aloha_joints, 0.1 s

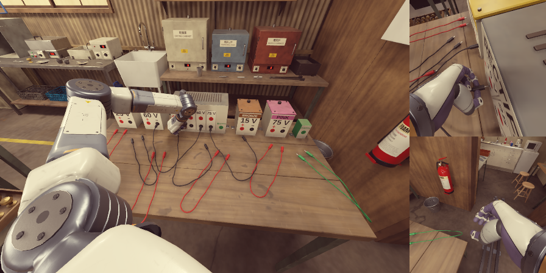R joints 113 67 -89 126 -116 94 -58, 524 -290 303, 42 28 -86, 55 -84 0, 22, tips 15 29 124, 21 65 126, 4 65 125, -12 66 122, -28 68 109. L joints 102 68 -123 88 -111 80 -12, 534 554 36, 46 6 -89, 64 -72 28, 1, tips 15 -35 105, 20 -57 108, 7 -45 63, -10 -43 55, -22 -42 51. Torso joints 668. Base. Head 39 41. Camera 114 51 548, 59 47 -66, 62 -78 0
[1.776, 1.180, -2.141, 1.540, -1.946, 1.403, -0.213, 0.01, 0.015, -0.035, 0.105, 0.020, -0.057, 0.108, 0.007, -0.045, 0.063, -0.010, -0.043, 0.055, -0.022, -0.042, 0.051, 1.973, 1.161, -1.556, 2.200, -2.017, 1.648, -1.013, 0.22, 0.015, 0.029, 0.124, 0.021, 0.065, 0.126, 0.004, 0.065, 0.125, -0.012, 0.066, 0.122, -0.028, 0.068, 0.109, 0.668, 0.000, 0.000, 0.000, 0.674, 0.719]

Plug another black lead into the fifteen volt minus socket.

[1.773, 1.174, -2.140, 1.527, -1.944, 1.396, -0.220, 0.01, 0.018, -0.048, 0.098, 0.022, -0.042, 0.099, 0.007, -0.045, 0.063, -0.011, -0.044, 0.055, -0.021, -0.041, 0.052, 1.972, 1.159, -1.557, 2.198, -2.017, 1.647, -1.014, 0.22, 0.015, 0.028, 0.124, 0.021, 0.065, 0.126, 0.004, 0.065, 0.125, -0.012, 0.066, 0.122, -0.027, 0.068, 0.109, 0.668, 0.000, 0.000, 0.000, 0.675, 0.720]
